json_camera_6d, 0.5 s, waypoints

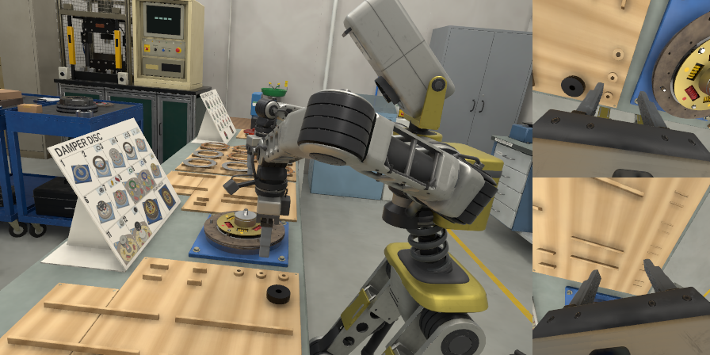R -14 -19 1236, -8 95 30, 90 -6 44, 77. L -3 146 824, -9 95 30, 2 -30 95, 60. Base. Camera 457, 8 -95 -30
{"right": {"position": [-0.014, -0.019, 1.236], "rotation": [-0.438, -0.305, 0.846, 0.895, -0.061, 0.442], "gripper": 0.077}, "left": {"position": [-0.003, 0.146, 0.824], "rotation": [-0.996, -0.091, -0.003, 0.024, -0.303, 0.953], "gripper": 0.060}, "base": [0.000, 0.000, 0.000]}

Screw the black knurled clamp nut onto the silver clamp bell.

{"right": {"position": [-0.014, -0.019, 1.236], "rotation": [-0.437, -0.309, 0.845, 0.895, -0.064, 0.440], "gripper": 0.077}, "left": {"position": [0.025, 0.205, 0.743], "rotation": [-0.838, 0.094, -0.537, -0.539, -0.292, 0.790], "gripper": 0.060}, "base": [0.000, 0.000, 0.000]}
